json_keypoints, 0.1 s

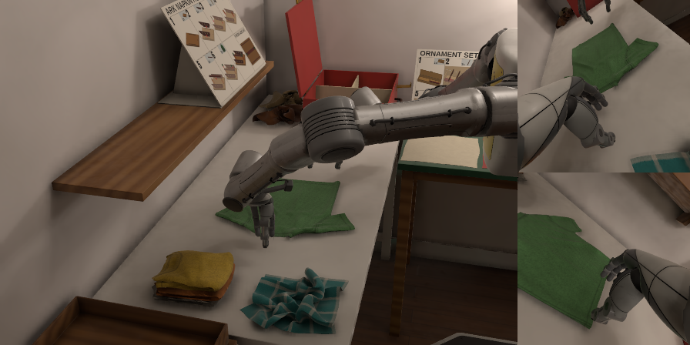R 574 -207 85, 3 0 -100, 100 7 3, 67, tips 12 8 134, 25 91 135, 6 92 135, -11 92 131. L 635 196 61, -11 19 -97, -24 95 21, 55, tips 13 -15 134, 25 -86 135, 7 -87 135, -11 -87 132. Base. Camera 240 1415 888, 29 -85 -45, -95 -30 -4
{"right": {"points": [569.8, -206.4, 205.2, 530.2, -209.5, 83.8, 617.3, -203.7, 86.6], "thumb": [11.6, 8.2, 134.2], "index": [24.7, 91.2, 135.3], "middle": [6.3, 92.2, 135.4], "ring": [-11.3, 91.8, 131.2]}, "left": {"points": [648.7, 172.7, 178.0, 626.1, 231.3, 69.1, 643.7, 160.2, 53.0], "thumb": [12.8, -15.1, 133.9], "index": [25.2, -85.8, 135.4], "middle": [6.8, -86.8, 135.2], "ring": [-11.4, -87.1, 131.8]}, "base": [0.0, 0.0, 0.000]}

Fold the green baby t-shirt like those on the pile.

{"right": {"points": [563.3, -206.6, 202.4, 533.3, -208.7, 81.2, 602.4, -204.9, 83.8], "thumb": [13.6, 18.1, 134.2], "index": [24.7, 81.2, 135.3], "middle": [6.3, 81.2, 135.4], "ring": [-11.3, 81.8, 131.2]}, "left": {"points": [633.4, 167.4, 197.1, 606.9, 214.5, 84.8, 632.8, 152.9, 73.2], "thumb": [13.3, -24.2, 132.9], "index": [24.2, -80.2, 134.9], "middle": [6.8, -84.2, 135.2], "ring": [-11.4, -81.2, 131.8]}, "base": [0.0, 0.1, 0.000]}
